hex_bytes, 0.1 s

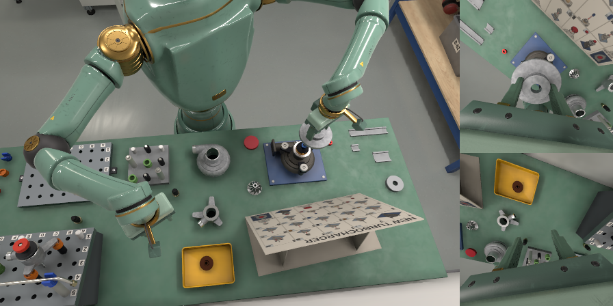R -177 758 148, 0 100 0, -82 0 -58, 58. L 271 772 429, 0 100 0, -81 0 -59, 51. Base. Camera 1014, 1 91 42, 100 -1 0

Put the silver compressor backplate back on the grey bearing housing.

8008008008008008007947ED81D860800800800A37800800800
